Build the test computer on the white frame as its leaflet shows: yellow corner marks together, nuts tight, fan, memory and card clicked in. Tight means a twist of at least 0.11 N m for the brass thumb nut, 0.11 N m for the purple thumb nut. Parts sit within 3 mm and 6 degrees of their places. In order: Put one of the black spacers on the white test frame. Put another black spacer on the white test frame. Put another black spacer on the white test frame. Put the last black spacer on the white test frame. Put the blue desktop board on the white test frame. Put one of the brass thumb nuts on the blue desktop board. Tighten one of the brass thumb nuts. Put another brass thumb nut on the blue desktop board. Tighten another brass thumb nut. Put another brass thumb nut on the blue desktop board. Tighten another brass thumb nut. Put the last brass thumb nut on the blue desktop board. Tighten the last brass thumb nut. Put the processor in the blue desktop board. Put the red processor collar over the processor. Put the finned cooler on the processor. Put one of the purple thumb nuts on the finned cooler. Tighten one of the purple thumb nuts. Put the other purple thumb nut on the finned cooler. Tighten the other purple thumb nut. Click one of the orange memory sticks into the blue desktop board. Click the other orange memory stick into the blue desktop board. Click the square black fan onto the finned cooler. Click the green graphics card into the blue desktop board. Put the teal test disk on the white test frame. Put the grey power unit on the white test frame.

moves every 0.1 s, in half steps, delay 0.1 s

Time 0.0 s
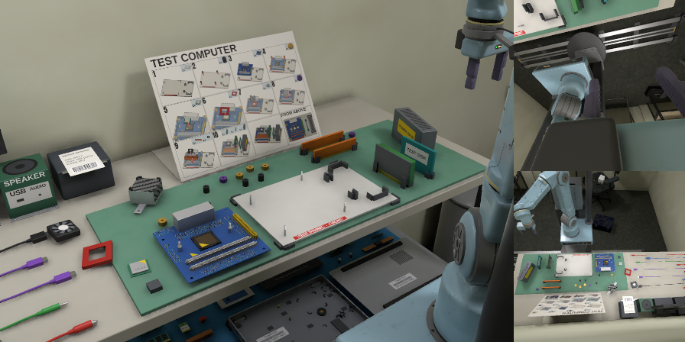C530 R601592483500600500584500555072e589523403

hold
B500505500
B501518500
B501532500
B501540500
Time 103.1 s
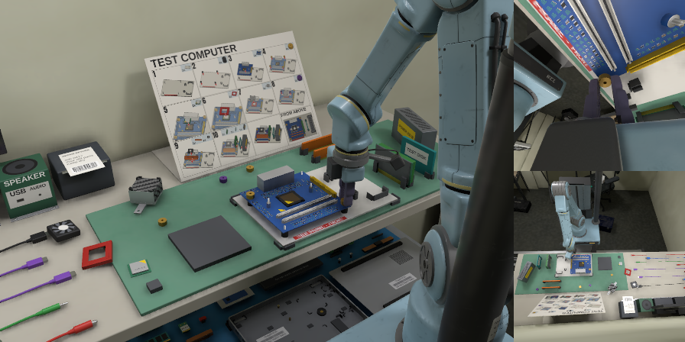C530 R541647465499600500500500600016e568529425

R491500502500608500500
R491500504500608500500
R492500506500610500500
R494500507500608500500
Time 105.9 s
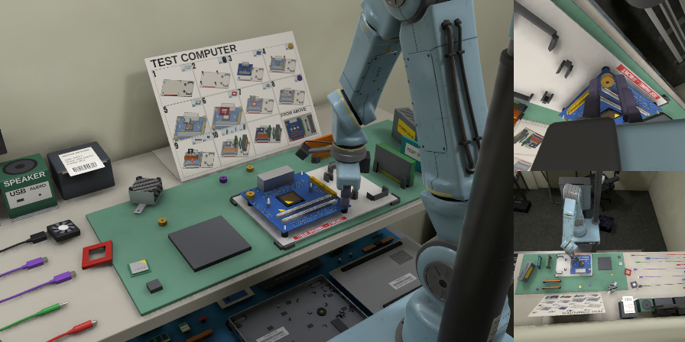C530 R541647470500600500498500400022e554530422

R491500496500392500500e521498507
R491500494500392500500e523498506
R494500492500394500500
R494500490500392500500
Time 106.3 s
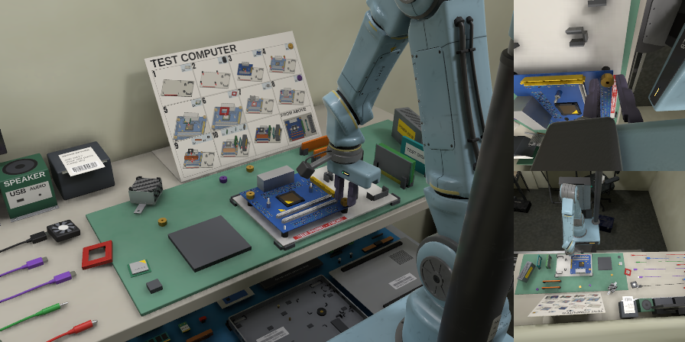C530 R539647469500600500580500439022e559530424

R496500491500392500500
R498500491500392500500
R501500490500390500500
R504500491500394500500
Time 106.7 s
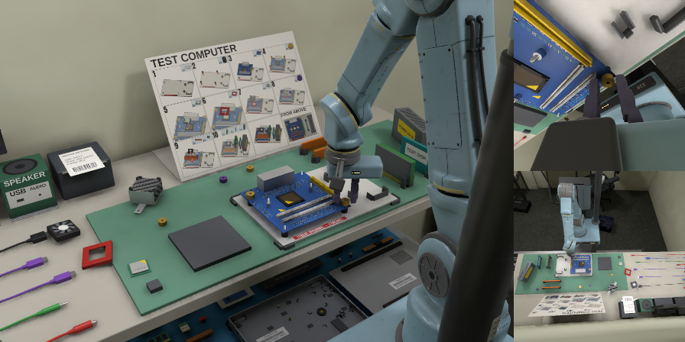C530 R538647467500600500600500508022e561529424

R506500491500392500500
R506500491500394500500
R508500494500394500500
R509500496500390500500
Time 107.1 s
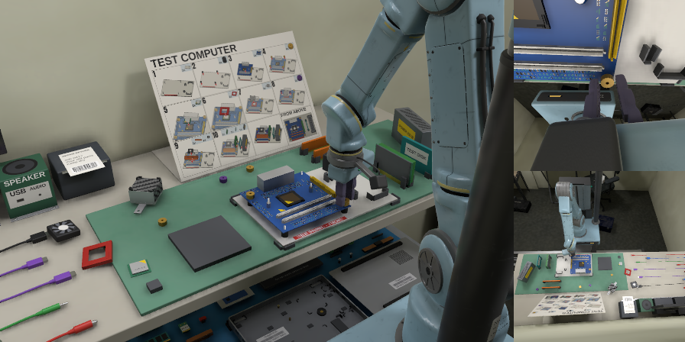C530 R539647465500600500562500579022e565529424

R511500497499392502500
R511500499499392502500e529502509
R512500503500392500500e530504512
R511500505500390500500
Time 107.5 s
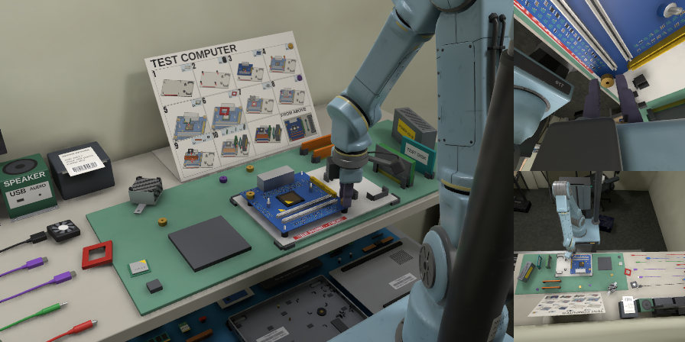C530 R541647464499600500472500596022e572529426

R507500506500394500500
R506502508500392500500
R506502510500390500500
R504500509500396500500
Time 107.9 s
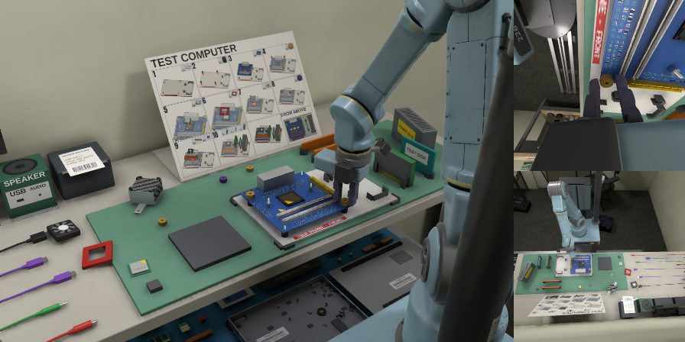C530 R543647466499600500415499553022e576530428

R500500508500412500500
R498500506500434500489
R497500503500462500500
R496500501499494502500
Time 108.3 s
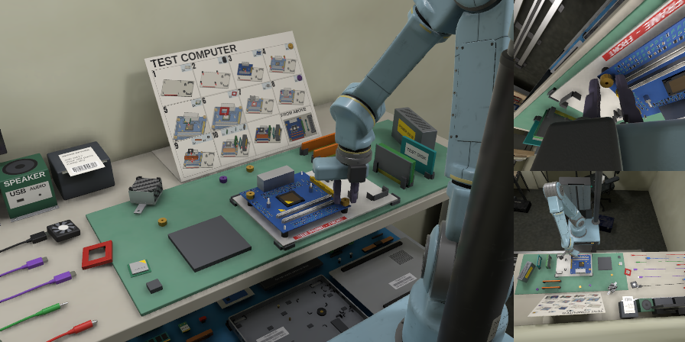C530 R543647467499600500401499488021e581532431

R501500498500528500500
R501500496500556500500
R500500494500582500493
R498500493500600500500
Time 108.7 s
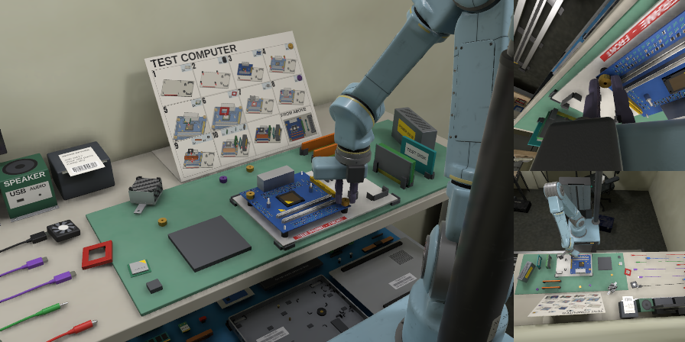C530 R543647467499600500401499512016e578531430

R498500493500608500500
R495500495500608500500
R495500495500608500500
R493500496500608500500
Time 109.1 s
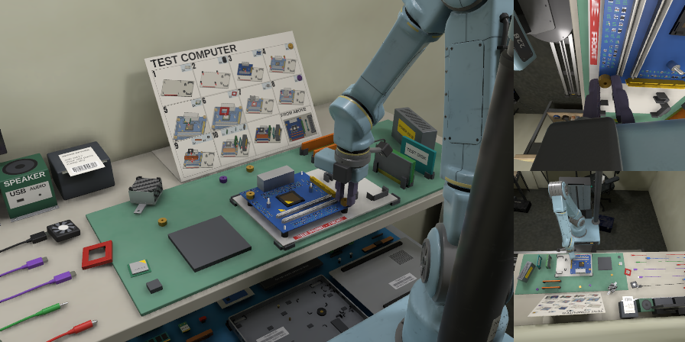C530 R542647465499600500433499574016e574530427

R492500498498608499500
R492500498498608499500
R492500500500608500500
R493500502500608500500
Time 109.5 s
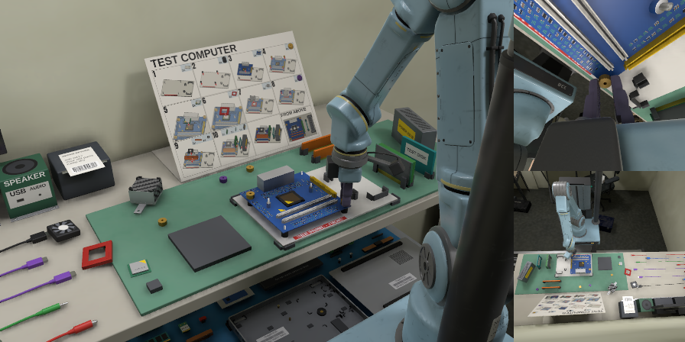C530 R541647465499600500511500599016e568529425

R493500504498608499500
R493500504498610499500
R494500507500610500500
R496500507500608500500
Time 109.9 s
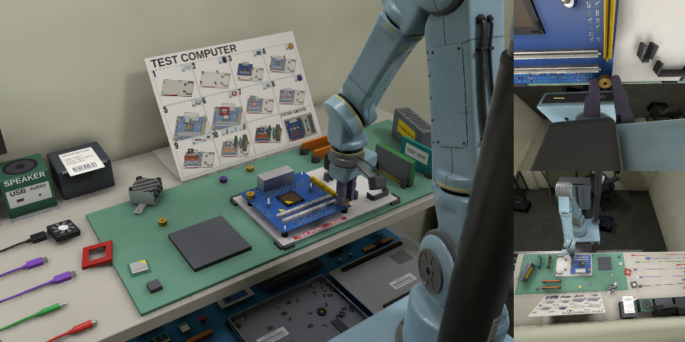C530 R539647466499600500586501551016e563529424

R498500508500608500500
R498500508498608499500
R500500508498610499500
R502500507500608500500
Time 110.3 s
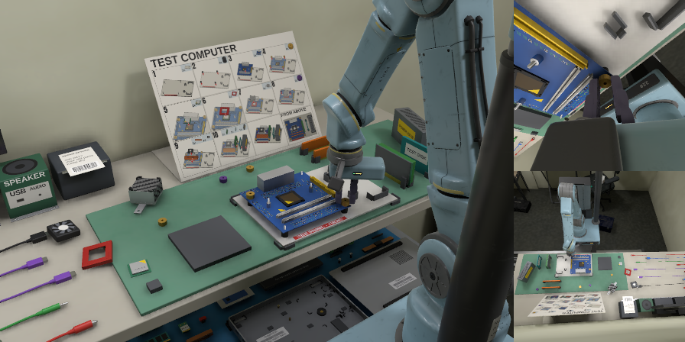C530 R539647467500600500598500480016e560529424

R502500507500606500500
R505500505500606500500
R505500503500608500500
R505500503500608500500
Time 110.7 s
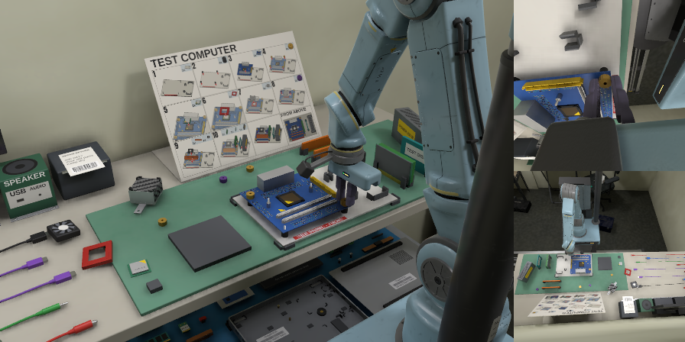C530 R540647469500600500542500409016e556530422

R506500502500610500500
R506500500500606500500
R506500500500590500500
R504500499500570500500
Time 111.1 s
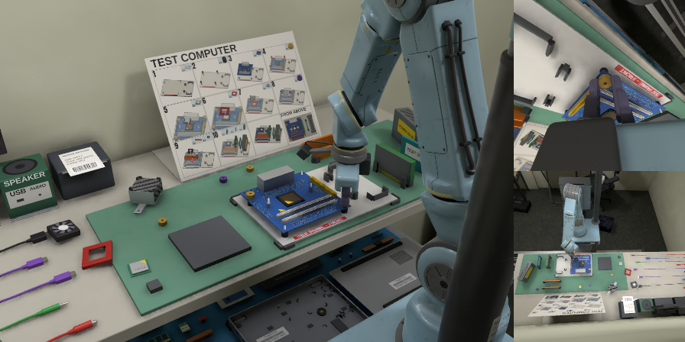C530 R542647469500600500464500407016e552530421

R502500501500538500500
hold
hold
R499500502500500500510
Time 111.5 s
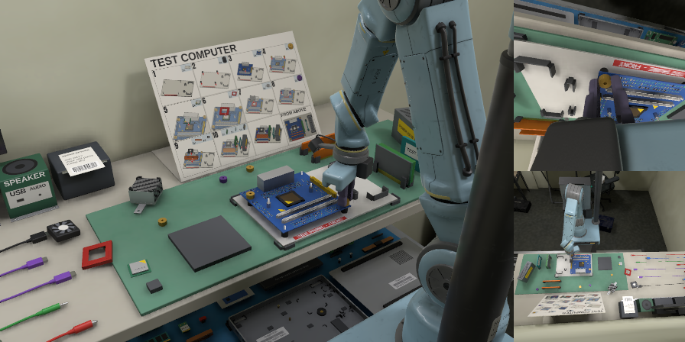C530 R542647469500600500442500419016e551530420

R501500504500494500506
R499500504500470500500
R497500503500444500500
R495500503500418500500
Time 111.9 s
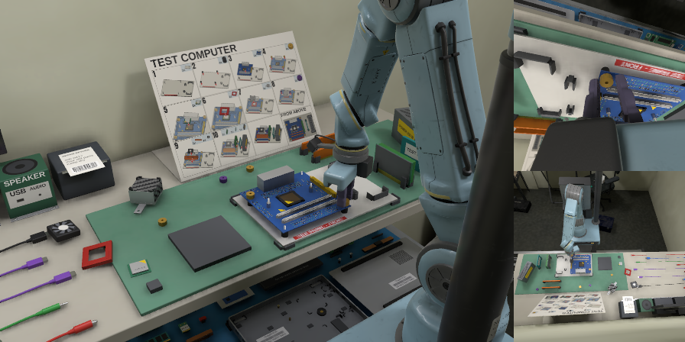C530 R542647469500600500455500411022e552530421

R491500502500398500500
R490500499500390500500
R490500497500390500500e522498510
R491500496500392500500
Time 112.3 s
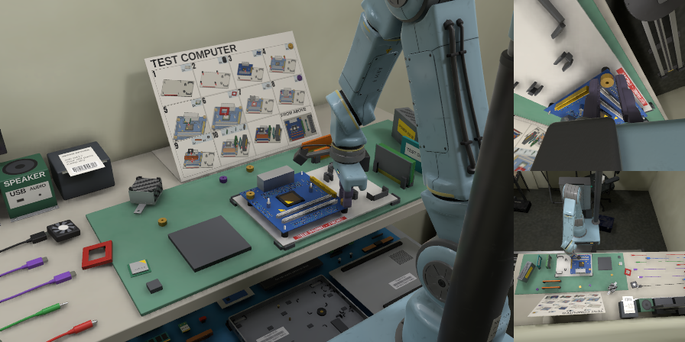C530 R540647470500600500530500404022e556530423

R493500494500390500500
R492500492500390500500
R494500492500392500500
R498500491500392500500
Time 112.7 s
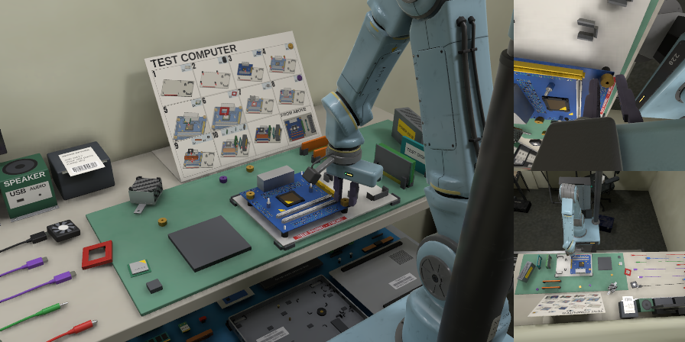C530 R538647468500600500587500450022e559530424

R499500489500390500500
R501500490500392500500
R504500491500392500500
R506500491500392500500
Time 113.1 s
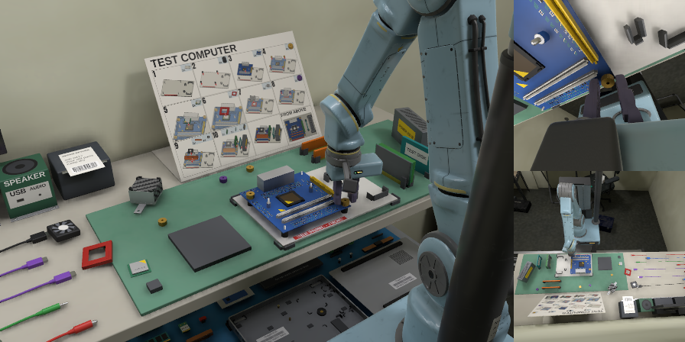C530 R538647466500600500595500531022e562529424

R506500491500392500500
R508500494500392500500
R509500496500396500500
R511500499500396500500e527500507
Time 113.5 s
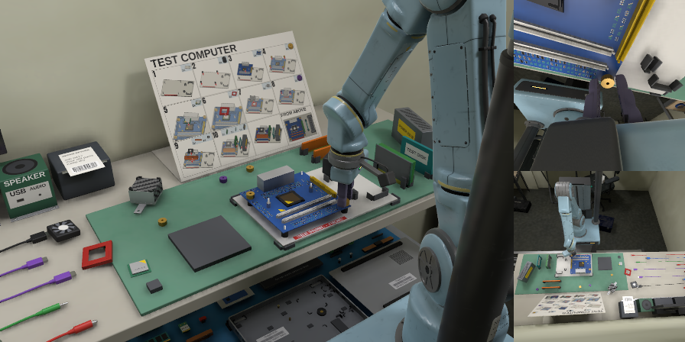C530 R540647465500600500541500591022e566529425

R510500501500394500500
R512500501500394500500
R510500503500392500500
R507500506499406502500
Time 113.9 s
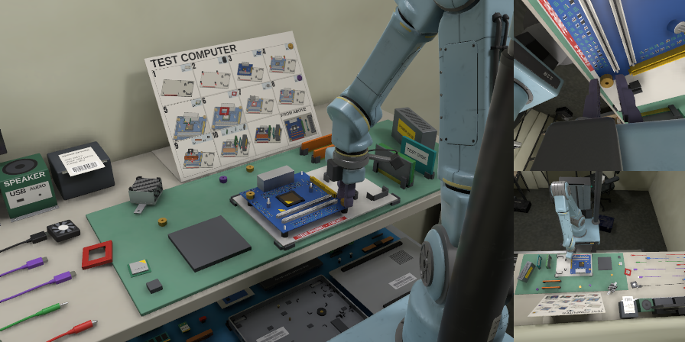C530 R542647464500600500453500588022e573529427

R502500507499428502489
R501500504500456500500
R499500504
R498500499500520500500
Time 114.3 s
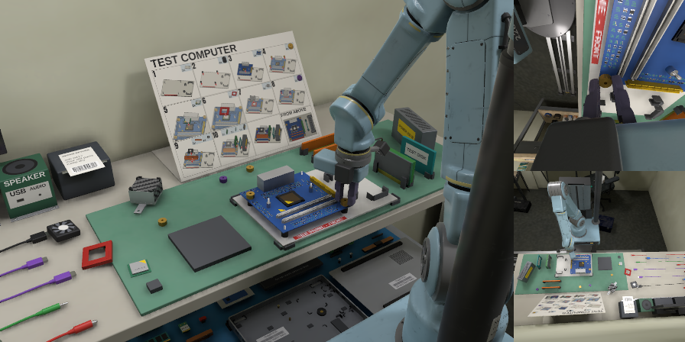C530 R542647466499600500418499558016e575530428

R497500497500552500500
R495500497500582500493
R493500496500602500500
R493500496500608500500
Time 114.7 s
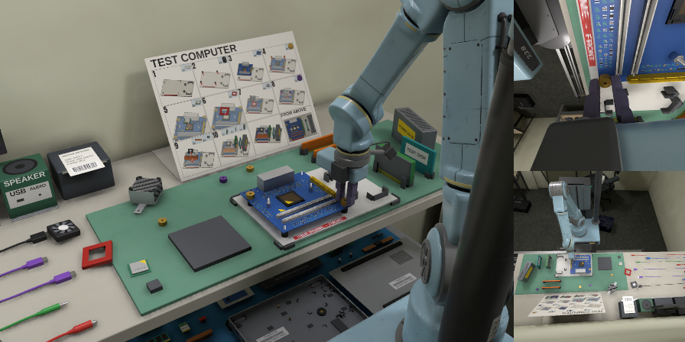C530 R542647465499600500452499588016e571529426

R492500498500608500500
R492500500500604500500
R491500502498604499500
R493500502498608499500
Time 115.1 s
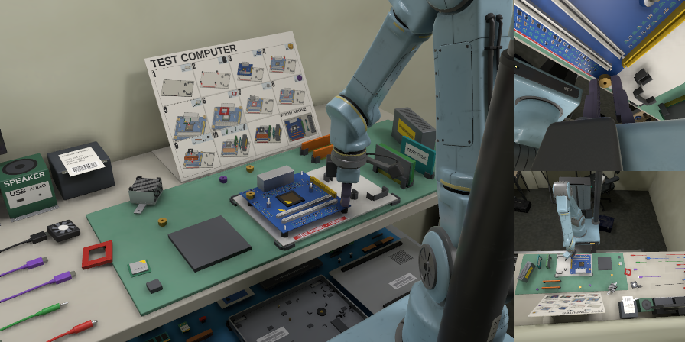C530 R540647465499600500532500595016e567529425

R493500504500608500500
R494500507500610500500
R494500507500612500500
R496500507500612500500
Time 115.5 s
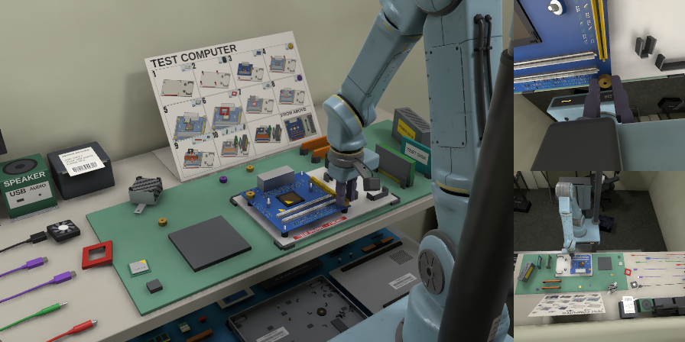C530 R539647466500600500592500539016e562529424

R498500508500610500500
R500500508500600500500
R500500506500580500500
R501500504500562500500
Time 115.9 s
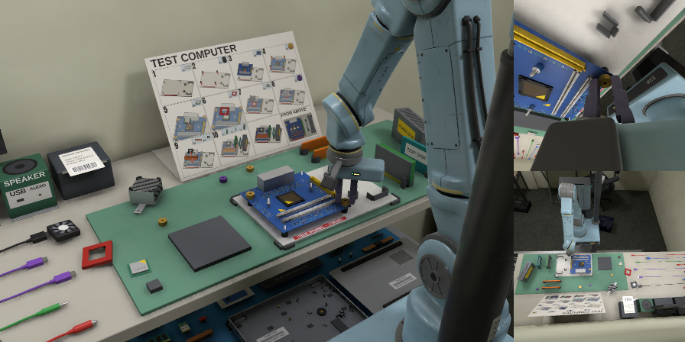C530 R539647468500600500593500463016e559529423

R501500504500548500500
R501500502500540500500
R499500502500538500500
R501500502500538500500
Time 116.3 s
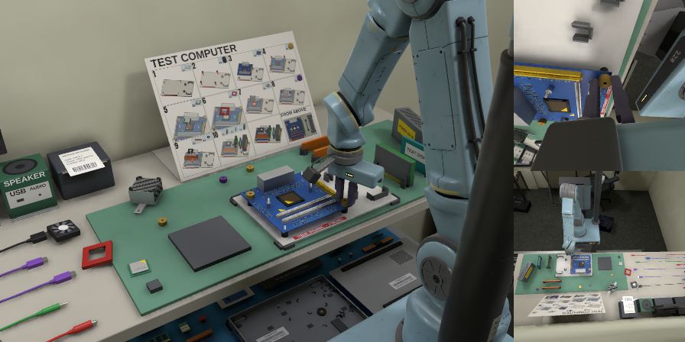C530 R540647468500600500573500432016e557530423

R501500502500538500500
R501500502500538500500
R501500502500538500500
R501500502500538500500
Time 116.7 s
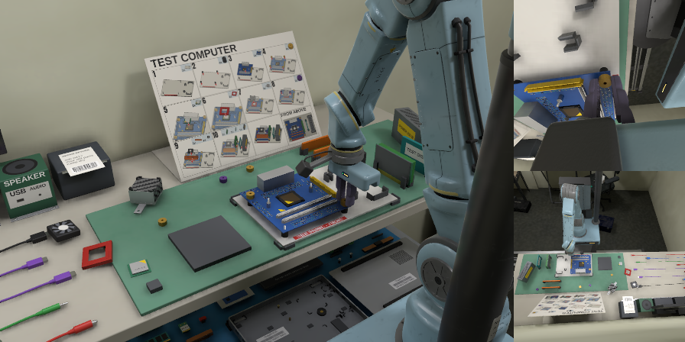C530 R540647469500600500554500416016e556530423

R501500502500538500500
R501500502500530500500
R499500502500522500500
R499500502500516500500
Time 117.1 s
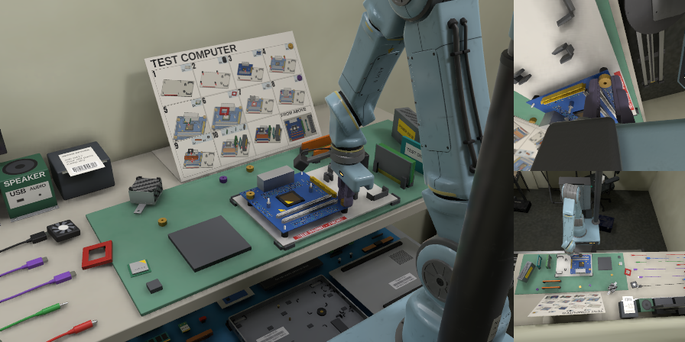C530 R540647469501600500528500404016e555530422

R499500502502514501500
R500500500500496500500
hold
hold
